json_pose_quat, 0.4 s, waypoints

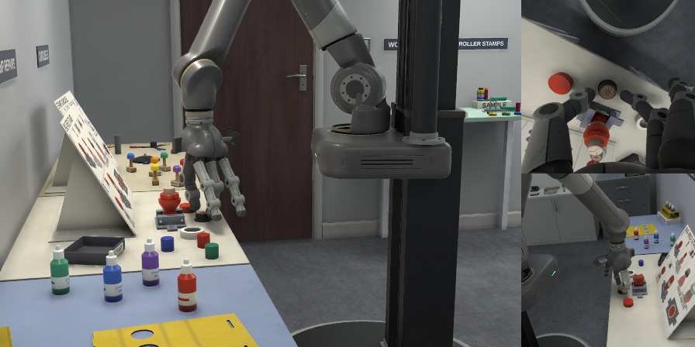R 419 167 37, -2 2 -100, -57 82 3, 43, tips 0 -35 176, 30 106 171, 0 32 178, -30 107 170. Camera 297 1642 399, 0 -98 -20, -100 0 -1
{"arm": {"position": [0.419, 0.167, 0.037], "rotation": [0.005, 0.298, -0.955, -0.012], "gripper": 0.043, "thumb": [0.000, -0.035, 0.176], "index": [0.030, 0.106, 0.171], "middle": [0.000, 0.032, 0.178], "ring": [-0.030, 0.107, 0.170]}}

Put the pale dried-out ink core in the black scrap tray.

{"arm": {"position": [0.452, 0.178, 0.084], "rotation": [0.005, 0.283, -0.959, -0.019], "gripper": 0.046, "thumb": [0.000, -0.035, 0.175], "index": [0.030, 0.124, 0.157], "middle": [0.000, 0.033, 0.178], "ring": [-0.030, 0.124, 0.157]}}
